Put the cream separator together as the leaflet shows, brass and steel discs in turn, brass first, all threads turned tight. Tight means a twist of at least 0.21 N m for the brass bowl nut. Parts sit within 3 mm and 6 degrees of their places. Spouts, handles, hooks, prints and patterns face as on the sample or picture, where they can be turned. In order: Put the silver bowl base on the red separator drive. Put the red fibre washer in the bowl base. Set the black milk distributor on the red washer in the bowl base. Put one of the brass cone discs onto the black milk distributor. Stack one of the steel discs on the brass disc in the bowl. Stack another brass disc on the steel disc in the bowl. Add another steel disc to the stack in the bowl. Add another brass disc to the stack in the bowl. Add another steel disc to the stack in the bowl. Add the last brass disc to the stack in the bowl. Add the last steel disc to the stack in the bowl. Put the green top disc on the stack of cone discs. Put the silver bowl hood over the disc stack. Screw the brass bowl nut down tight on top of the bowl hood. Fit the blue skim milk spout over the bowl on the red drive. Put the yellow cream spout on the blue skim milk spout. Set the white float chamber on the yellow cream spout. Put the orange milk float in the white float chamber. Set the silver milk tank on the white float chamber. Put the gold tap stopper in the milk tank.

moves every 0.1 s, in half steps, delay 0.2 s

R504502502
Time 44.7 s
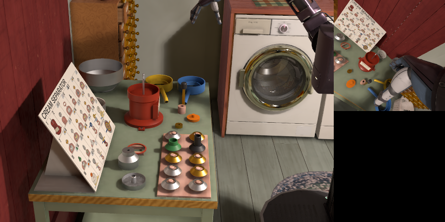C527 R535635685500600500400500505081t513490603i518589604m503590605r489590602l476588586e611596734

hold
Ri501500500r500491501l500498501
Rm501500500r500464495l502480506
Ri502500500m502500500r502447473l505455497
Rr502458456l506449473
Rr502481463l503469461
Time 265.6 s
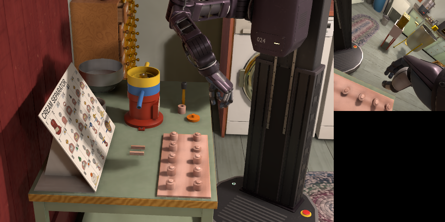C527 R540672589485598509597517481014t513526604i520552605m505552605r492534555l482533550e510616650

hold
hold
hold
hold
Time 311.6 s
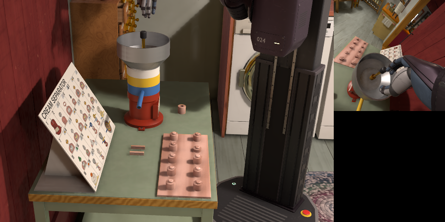C527 R483627684500600499462499408039t513514604i520565605m505565605r492533555l482533550e528592761

hold
hold
hold
hold
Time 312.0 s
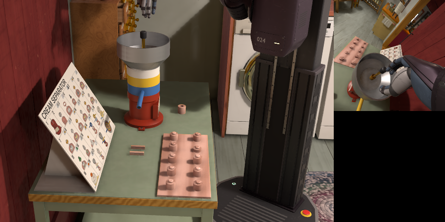C527 R483627684500600499462499408039t513514604i520565605m505565605r492533555l482533550e528592761

hold
hold
hold
hold
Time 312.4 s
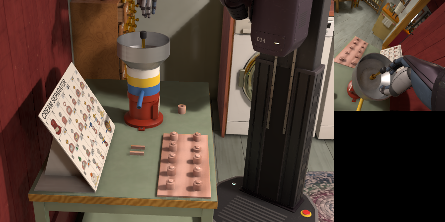C527 R483627684500600499462499408039t513514604i520565605m505565605r492533555l482533550e528592761

done
